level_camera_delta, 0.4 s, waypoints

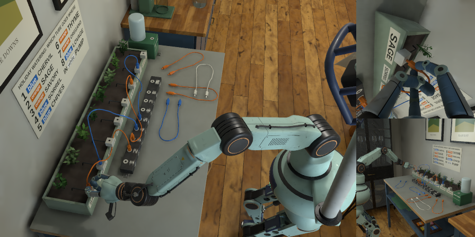R -314 1106 584, -84 43 34, -40 -90 16, 16, tips 0 27 102, 10 2 144, -11 2 144. Base. Camera 2072, 0 77 64, 100 -1 0

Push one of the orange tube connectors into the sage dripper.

R501510500500500499485t500500500i487498492m514499492
